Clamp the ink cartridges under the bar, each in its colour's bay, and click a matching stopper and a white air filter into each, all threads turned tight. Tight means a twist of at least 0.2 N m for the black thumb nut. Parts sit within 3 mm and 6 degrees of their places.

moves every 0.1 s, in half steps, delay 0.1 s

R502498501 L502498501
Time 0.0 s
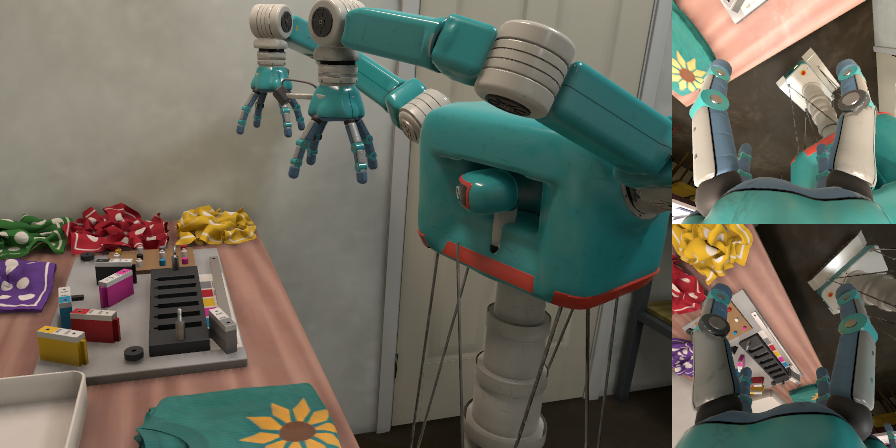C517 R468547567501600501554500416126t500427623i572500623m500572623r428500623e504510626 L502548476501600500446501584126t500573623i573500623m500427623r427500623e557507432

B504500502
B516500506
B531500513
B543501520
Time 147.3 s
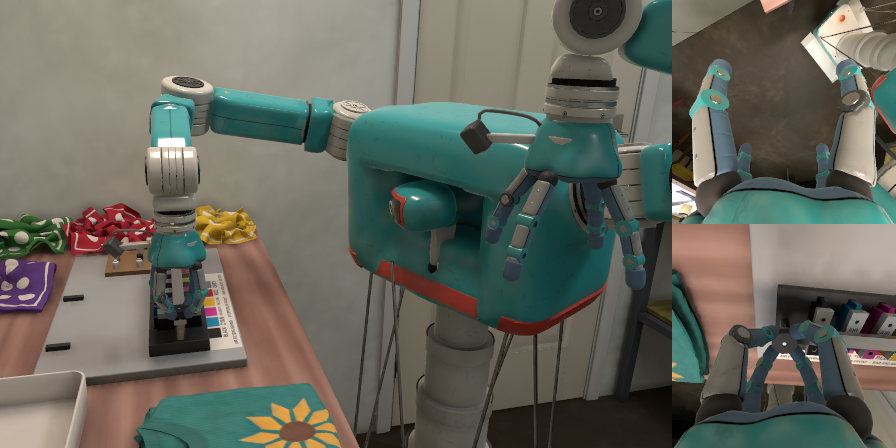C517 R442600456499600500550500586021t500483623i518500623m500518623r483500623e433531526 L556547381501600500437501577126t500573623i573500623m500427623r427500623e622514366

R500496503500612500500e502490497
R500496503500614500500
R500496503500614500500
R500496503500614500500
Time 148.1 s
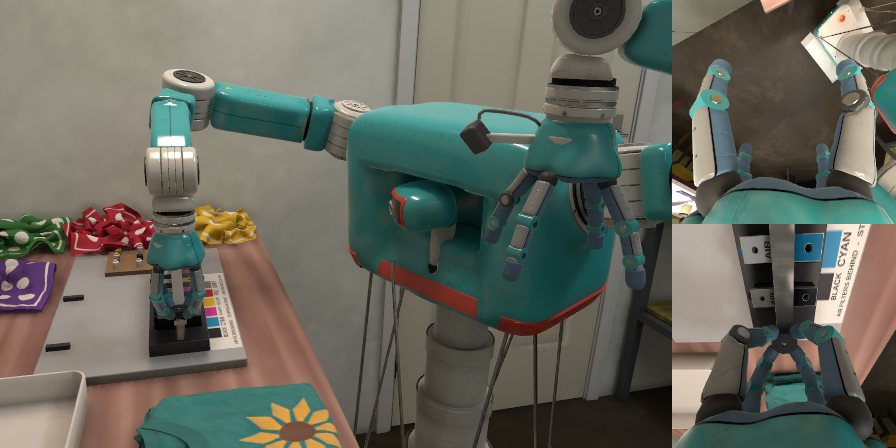C517 R442600456498600502580502440021t500483623i518500623m500518623r483500623e434528525 L556547381501600500437501577126t500573623i573500623m500427623r427500623e622514366

R502496501500568500500
R502496501500526500500
R502496501500506500500
R502498501500500500500
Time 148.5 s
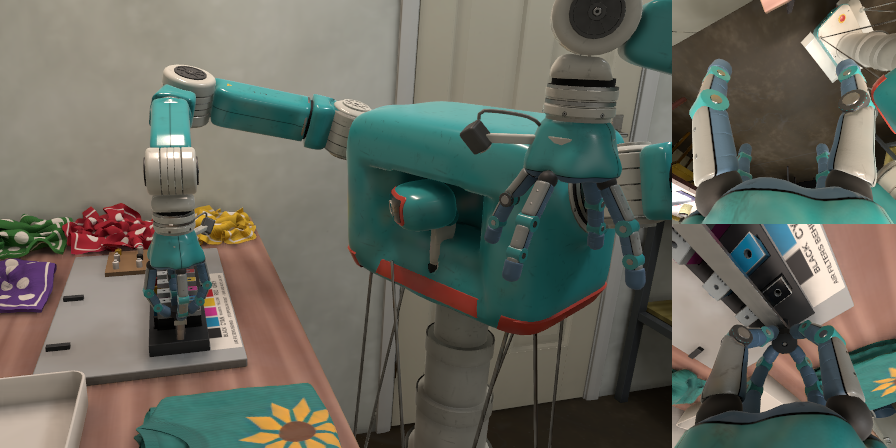C517 R442600456499600502541502409021t500483623i518500623m500518623r483500623e434527524 L556547381501600500437501577126t500573623i573500623m500427623r427500623e622514366

hold
hold
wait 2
R502496501500498500500t500511495i484501492m500483492r516501492
R502496501500494500500t500503499i496500499m500496499r504500499
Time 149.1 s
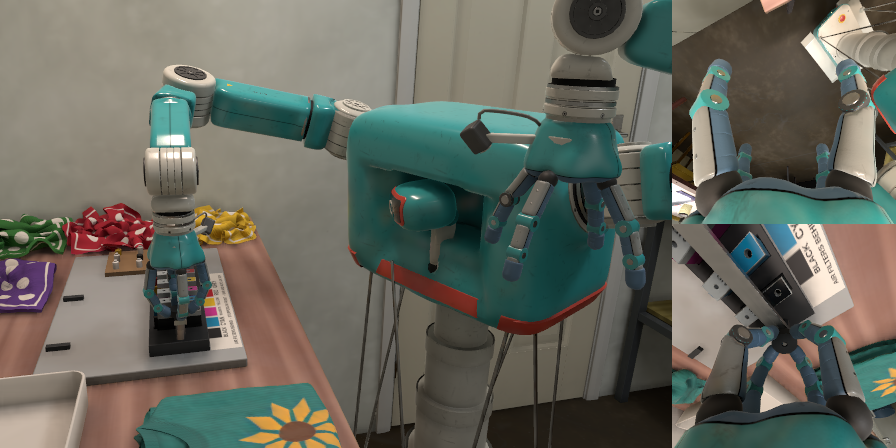C517 R442600456499600502542502409021t500483623i518500623m500518623r483500623e434527524 L556547381501600500437501577126t500573623i573500623m500427623r427500623e622514366

R502498501500492500500t500499500i501500500m500501500r499500500
R502498501500486500500t500498500i502500500m500502500r498500500
R502498501500448500500t500497499i503500499m500503499r497500499
R502498501500406500500t500495499i505500499m500505499r495500499
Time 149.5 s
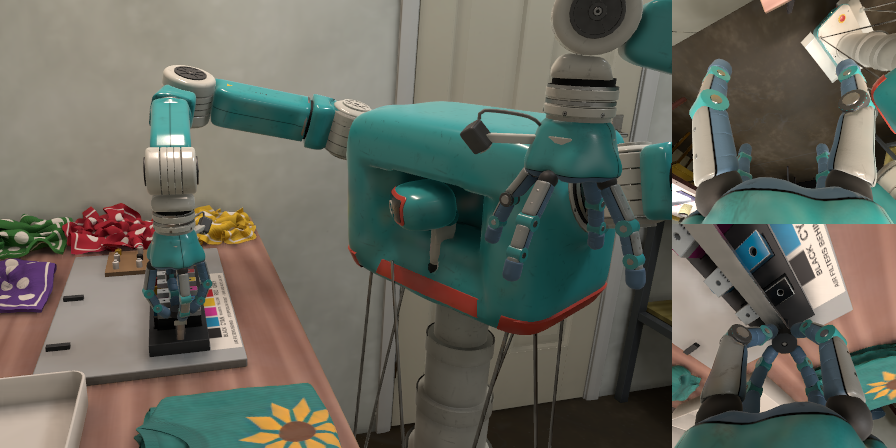C517 R442600457499600502548502413025t500481623i520500623m500520624r481500623e434527524 L556547381501600500437501577126t500573623i573500623m500427623r427500623e622514366

R502496501500386500500t500495500r495500500
R502496501500384500500i503500500m500503500
R502498501500384500500
R502498501500382500500e500500500
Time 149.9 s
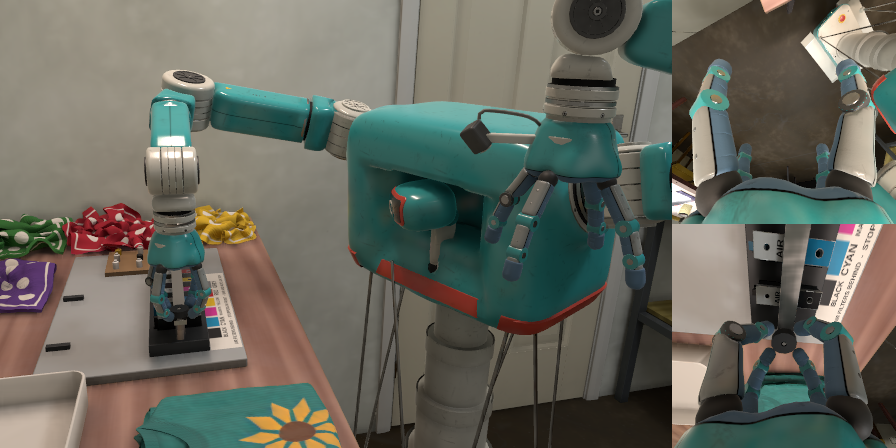C517 R442600457499600502595502470035t500476623i524500623m500524623r476500623e433529525 L556547381501600500437501577126t500573623i573500623m500427623r427500623e622514366

R502496501499382502500
R502496501499390502500
R502498501500432500500
R500498500500474500500
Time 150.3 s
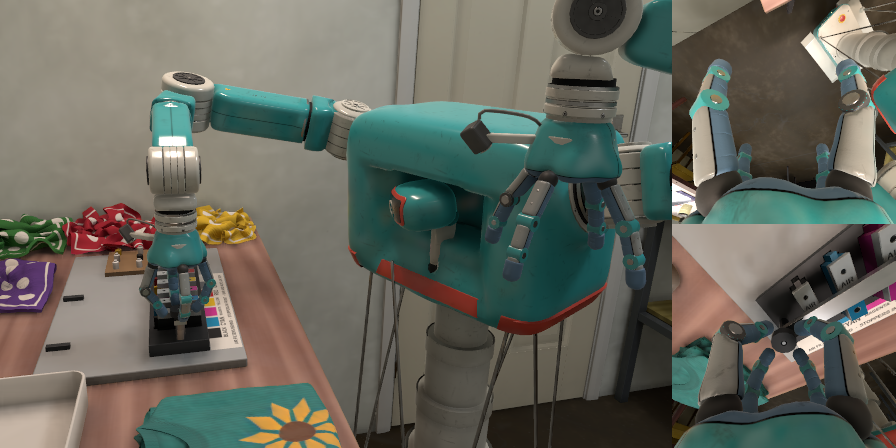C517 R442600456498600501585501552035t500476623i524500623m500524623r476500623e433530525 L556547381501600500437501577126t500573623i573500623m500427623r427500623e622514366

hold
hold
R502496501500504500500t500504500i497500500m500497500r504500500
R502498501500506500500t500505500i496500500m500496500r505500500
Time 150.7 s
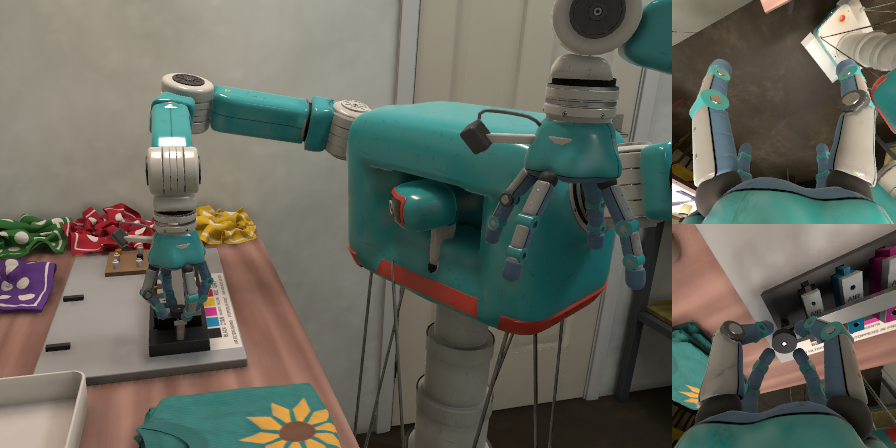C517 R442600456498600501579501561035t500476623i524500623m500524623r476500623e433530525 L556547381501600500437501577126t500573623i573500623m500427623r427500623e622514366

Rt500505500m500496500
R502498501500502500500t500505500i496500500m500496500r505500500
Rt500505500i496500500m500496500r505500500
Rt500499500i496500500m500496500r505500500
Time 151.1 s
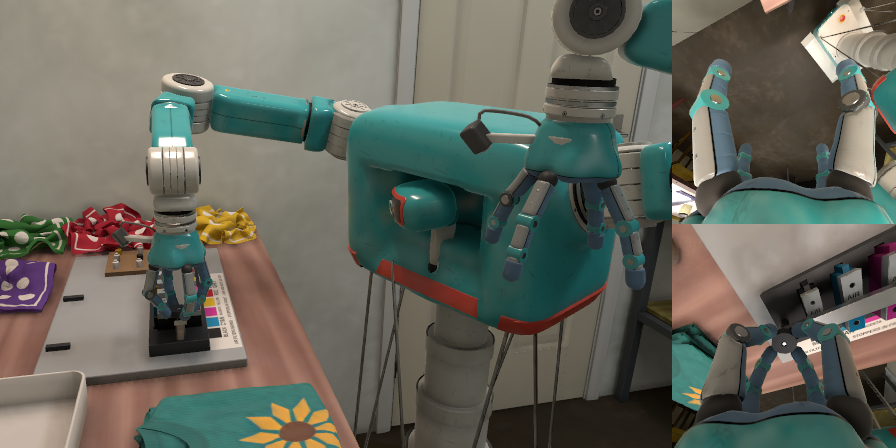C517 R442600456498600501581501559026t500481623i520500623m500520623r480500623e433530525 L556547381501600500437501577126t500573623i573500623m500427623r427500623e622514366

Rt500501500i500500501m500499500r501500500
Rt500508496i491500496m500491496r510500495
Rt500515493i482500491m500483491r518500490
Rt500518490i476500486m500477486r524500485
Rr523500486
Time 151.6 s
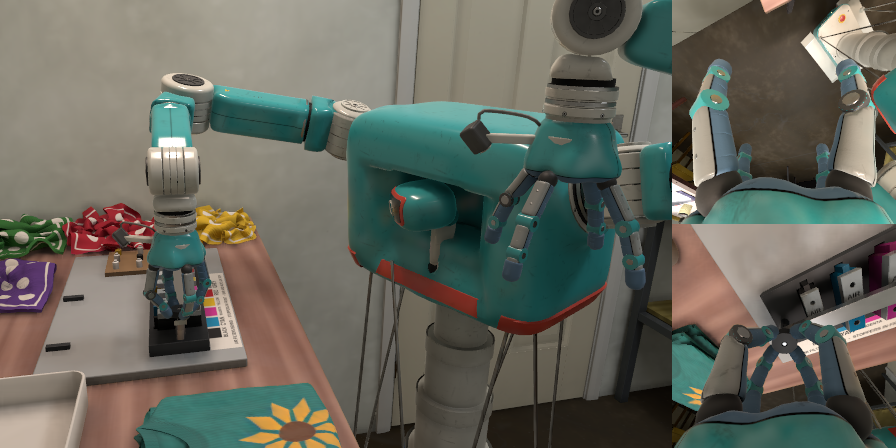C517 R442600456498600501581501559021t500483623i517500622m500517622r483500623e433530525 L556547381501600500437501577126t500573623i573500623m500427623r427500623e622514366

R500498503i478500487
Rm500478488
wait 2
R500498503500520500500
R500498503500540500500
R500498503500548500500
